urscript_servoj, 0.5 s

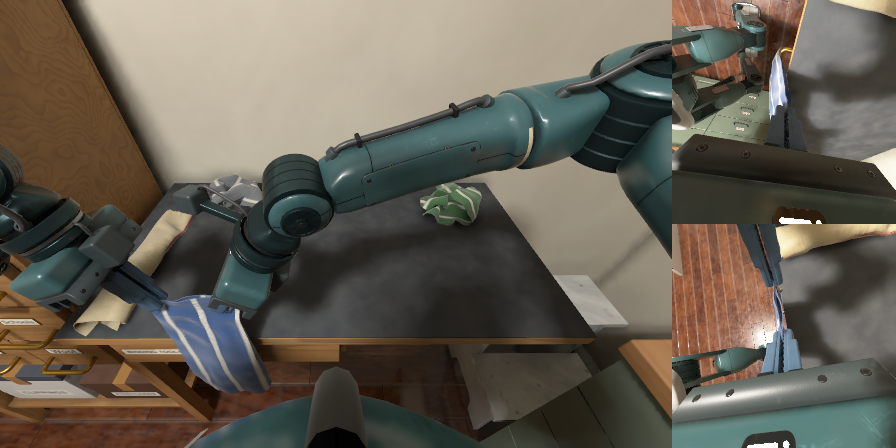R joints 105 8 -102 111 93 -42 13, 317 155 967, -1 57 -82, 100 1 0, 3. L joints 106 83 -99 132 -70 78 -42, 317 246 971, -1 -37 -93, 100 0 -1, 3. Torso joints 356. Base. Head 0 42. Camera 113 0 1290, 74 0 -67, 0 -100 0
servoj([1.8291, 0.1456, -1.7717, 1.9387, 1.6270, -0.7361, 0.2305]) # right
rq_move(248) # right
servoj([1.8466, 1.4508, -1.7316, 2.3009, -1.2140, 1.3534, -0.7417]) # left
rq_move(249) # left
set_torso([0.356])
set_base([0.000, 0.000, 0.0000])
set_head([0.0011, 0.7346])

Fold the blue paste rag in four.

servoj([1.7664, 0.1475, -1.8142, 1.8310, 1.6614, -0.7133, 0.0856]) # right
rq_move(244) # right
servoj([1.8749, 1.3574, -1.8741, 2.1841, -1.2508, 1.2619, -0.8042]) # left
rq_move(246) # left
set_torso([0.354])
